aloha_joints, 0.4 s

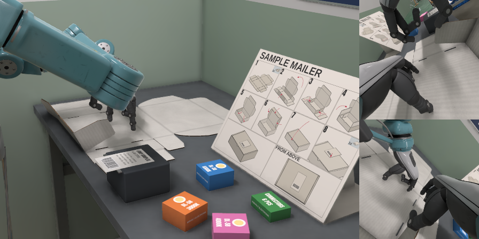R joints 63 16 -79 109 21 -99 86, 460 -15 104, -2 1 -100, 99 -10 -2, 32, tips 16 14 112, 16 78 110, 6 43 74. L joints 47 7 -31 64 57 -77 -50, 526 47 26, -13 -3 -99, -26 97 0, 61, tips 9 7 122, 14 -96 126, 6 -43 75. Torso joints 288. Base. Camera -132 -1095 533, 57 74 -36, 79 -61 0
[0.819, 0.123, -0.548, 1.114, 0.999, -1.350, -0.881, 0.64, 0.009, 0.007, 0.122, 0.014, -0.096, 0.126, 0.006, -0.043, 0.075, 1.096, 0.278, -1.384, 1.897, 0.371, -1.727, 1.505, 0.33, 0.016, 0.014, 0.112, 0.016, 0.078, 0.110, 0.006, 0.043, 0.074, 0.288, 0.000, 0.000, 0.000]

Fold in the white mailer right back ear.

[0.678, 0.255, -0.527, 1.404, 0.872, -1.263, -0.560, 0.74, 0.015, 0.011, 0.123, 0.015, -0.105, 0.124, 0.006, -0.043, 0.075, 1.045, 0.337, -1.297, 1.857, 0.384, -1.825, 1.655, 0.25, 0.016, 0.019, 0.107, 0.016, 0.073, 0.107, 0.006, 0.043, 0.074, 0.289, 0.000, 0.000, 0.000]
